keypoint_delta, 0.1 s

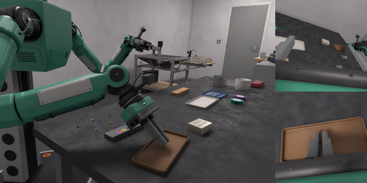R 78 253 468, 64 68 -36, -48 -1 -88, 6. L 74 25 1080, 55 7 -83, -80 -26 -55, 110. Camera 1081, 1 25 97, 100 -4 0

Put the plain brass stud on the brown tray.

R500500500510501518490501483 L500500500500500500500500500
